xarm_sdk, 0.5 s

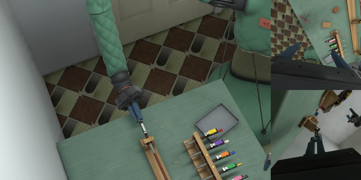R 620 -460 78, 79 61 0, -49 63 61, 8. L 789 77 316, 0 0 -100, 0 -100 0, 110. Camera 1332 -172 1693, -45 -18 -87, -27 96 -6
right.set_servo_cartesian([619.6, -459.8, 78.1, 90.0, 52.6, 127.8])
right.set_gripper_position(64)
left.set_servo_cartesian([789.2, 77.4, 315.5, -179.9, 0.1, 0.0])
left.set_gripper_position(850)

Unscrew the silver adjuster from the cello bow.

right.set_servo_cartesian([618.4, -460.5, 78.3, 90.1, 45.2, 127.7])
right.set_gripper_position(149)
left.set_servo_cartesian([788.4, 76.4, 316.4, -179.9, 0.1, 0.0])
